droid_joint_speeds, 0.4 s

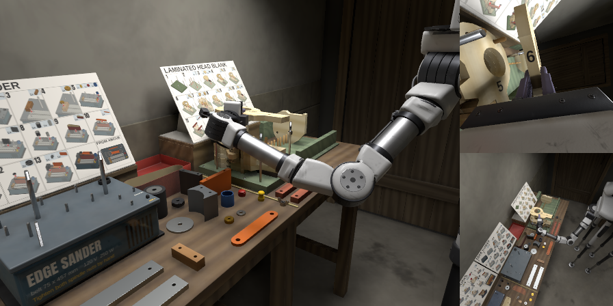R joints -73 47 57 86 58 77 -19, 779 132 1022, 41 -91 -6, -1 -7 100, 18. Torso joints 688. Base. Camera 110 920 1248, 64 -69 -33, -74 -67 -2

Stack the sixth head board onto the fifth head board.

[0.04, -0.11, 0.00, -0.29, -0.09, 0.15, 0.25, 1.00, 0.000, 0.000, 0.000, 0.000]
